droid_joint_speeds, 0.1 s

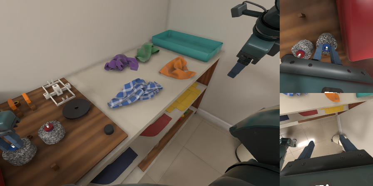R joints 69 110 -42 129 90 -98 0, 293 -486 1125, 30 -32 -90, 28 -87 40, 84. L joints 95 49 -101 102 92 -82 43, 462 220 939, 0 -1 -100, 18 98 -1, 26. Torso joints 393. Base. Camera 104 -38 1329, 67 -34 -66, -46 -89 0

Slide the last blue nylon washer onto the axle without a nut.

[0.00, 0.00, -0.01, 0.00, 0.00, 0.00, 0.00, 0.24, -0.08, -0.03, -0.03, -0.01, -0.06, 0.07, 0.02, 1.00, 0.000, 0.000, 0.000, 0.00]
